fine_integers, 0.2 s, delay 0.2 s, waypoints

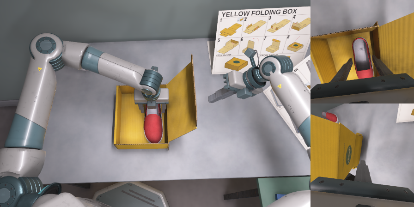R 607 -170 228, -21 50 -84, 33 -77 -54, 0. L 541 45 63, 0 0 -100, 39 -92 0, 78. Base. Camera 200 -139 1080, 34 17 -93, 39 -92 -3
60747,-17000,22768,-25280,-5175,1459,0,54147,4544,6310,-30755,-6298,19,7830,0,0,0

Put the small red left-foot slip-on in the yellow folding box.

60786,-16901,22824,-25285,-5172,1472,39,54215,4569,6922,-30803,-6290,23,7830,-2,-7,1
